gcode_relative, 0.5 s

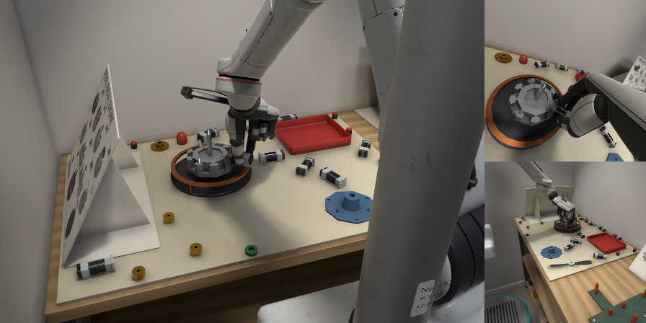R 654 65 81, 5 5 -100, 85 -53 1, 17, tips 21 49 175, 33 86 177, 8 88 177, -14 61 80, -31 60 73. Base. Camera -245 325 628, 82 -24 -52, -29 -96 -2

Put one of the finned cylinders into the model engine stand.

G91 G1 X-0.8 Y0.3 Z-6.4 A1.0 B-0.8 C-0.1 S2.1
